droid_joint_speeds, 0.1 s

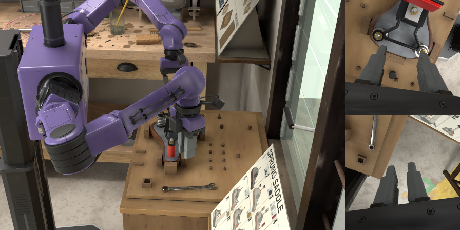R joints 149 79 46 119 64 121 -29, 410 -351 1037, 0 0 -100, 42 -91 0, 19. L joints 127 37 59 116 102 69 -46, 428 61 985, 0 -27 -96, -100 2 0, 51. Torso joints 722. Base. Camera 245 -1369 1793, 10 84 -53, 99 -12 1

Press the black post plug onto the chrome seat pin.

[0.00, 0.00, 0.00, 0.00, 0.00, 0.00, 0.00, 0.80, 0.01, 0.03, -0.44, 0.10, -0.42, -0.05, 0.56, 0.49, 0.000, 0.000, 0.000, 0.00]
